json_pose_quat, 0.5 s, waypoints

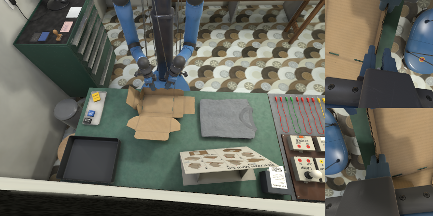R 418 -34 64, 22 20 -96, 98 -1 22, 3. L 410 64 85, 20 -35 -91, -98 -5 -19, 16. Base. Camera 1070 141 1088, -44 -9 -90, -8 100 -6
{"right": {"position": [0.418, -0.034, 0.064], "rotation": [0.006, 0.695, 0.704, 0.149], "gripper": 0.003}, "left": {"position": [0.410, 0.064, 0.085], "rotation": [0.058, 0.698, -0.685, 0.200], "gripper": 0.016}, "base": [0.000, 0.000, 0.000]}

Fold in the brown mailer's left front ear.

{"right": {"position": [0.419, -0.034, 0.056], "rotation": [0.001, 0.698, 0.701, 0.147], "gripper": 0.000}, "left": {"position": [0.400, 0.102, 0.102], "rotation": [0.156, 0.837, -0.481, 0.208]}}
